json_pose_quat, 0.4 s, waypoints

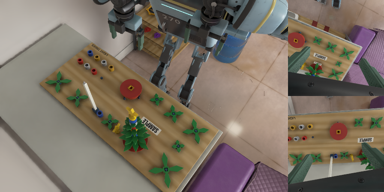R 420 -97 359, 0 0 -100, 0 100 0, 110. L 325 166 385, 0 0 -100, 0 100 0, 110. Base. Camera 924 277 1007, -43 -26 -86, -51 86 -1
{"right": {"position": [0.420, -0.097, 0.359], "rotation": [0.000, 0.002, 1.000, 0.001], "gripper": 0.110}, "left": {"position": [0.325, 0.166, 0.385], "rotation": [0.001, 0.000, 1.000, -0.002], "gripper": 0.110}, "base": [0.000, 0.000, 0.000]}

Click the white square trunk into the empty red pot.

{"right": {"position": [0.435, -0.104, 0.355], "rotation": [0.000, 0.061, 0.998, 0.001]}, "left": {"position": [0.345, 0.173, 0.367], "rotation": [-0.015, -0.060, 0.998, -0.005]}}
